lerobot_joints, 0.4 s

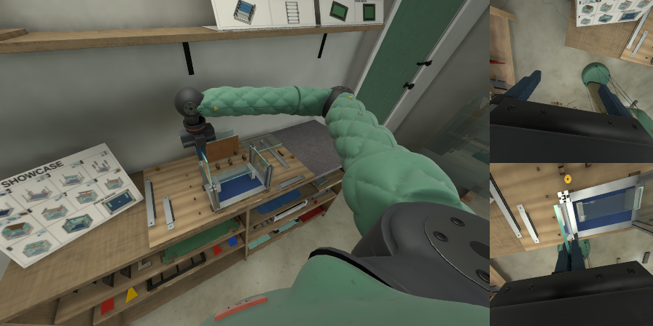R joints 85 44 -82 123 -91 95 79, 622 -103 1127, 0 0 -100, 1 -100 0, 4. L joints 24 113 -2 113 119 -102 21, 496 602 1434, 0 0 -100, 0 -100 0, 110. Torso joints 774. Base. Head -27 43. Camera 134 -34 1537, 64 -33 -69, -45 -89 1
{"right_j1.pos": 84.8, "right_j2.pos": 43.5, "right_j3.pos": -82.1, "right_j4.pos": 123.3, "right_j5.pos": -91.0, "right_j6.pos": 95.3, "right_j7.pos": 79.1, "right_grip.pos": 3, "left_j1.pos": 23.8, "left_j2.pos": 112.6, "left_j3.pos": -1.9, "left_j4.pos": 113.2, "left_j5.pos": 118.6, "left_j6.pos": -101.6, "left_j7.pos": 21.0, "left_grip.pos": 100, "t1.pos": 773.5, "forward.pos": 0.0, "left.pos": 0.0, "turn_left.pos": 0.0, "pan.pos": -26.9, "tilt.pos": 43.3}

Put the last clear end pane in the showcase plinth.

{"right_j1.pos": 84.1, "right_j2.pos": 43.5, "right_j3.pos": -82.4, "right_j4.pos": 123.3, "right_j5.pos": -91.9, "right_j6.pos": 94.9, "right_j7.pos": 79.0, "right_grip.pos": 0, "left_j1.pos": 23.8, "left_j2.pos": 112.6, "left_j3.pos": -1.9, "left_j4.pos": 113.2, "left_j5.pos": 118.6, "left_j6.pos": -101.6, "left_j7.pos": 21.0, "left_grip.pos": 100, "t1.pos": 773.5, "forward.pos": 0.0, "left.pos": 0.0, "turn_left.pos": 0.0, "pan.pos": -26.8, "tilt.pos": 43.3}
